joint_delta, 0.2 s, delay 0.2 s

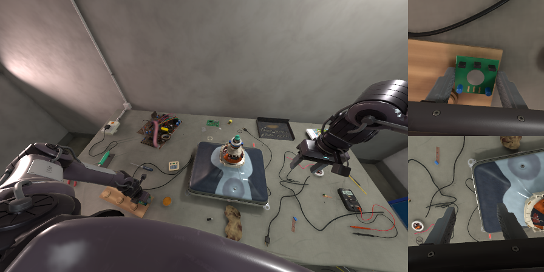R joints 123 55 -122 114 -79 15 144, 438 -263 471, 0 0 -100, -1 100 0, 58. L joints 48 60 -124 77 -17 -7 -75, 260 430 36, 0 0 -100, -7 -100 0, 58. Torso joints 869. Base. Head 15 50. Camera 129 21 916, 62 17 -77, 26 -97 0

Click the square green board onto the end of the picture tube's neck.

L503505500505497500498462 B500500500
